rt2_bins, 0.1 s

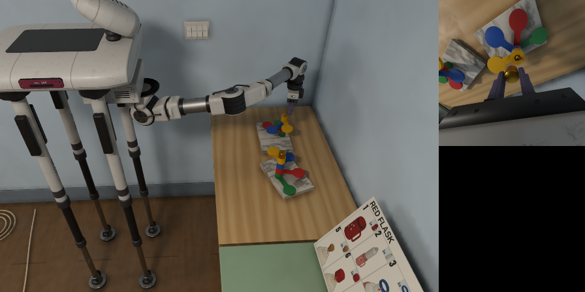R 878 140 193, -1 -1 -100, 26 97 -2, 29. Base. Camera 466 -1173 1124, 5 75 -65, 100 -6 0

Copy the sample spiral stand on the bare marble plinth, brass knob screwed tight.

0 127 130 128 128 128 128 254 128 128 128
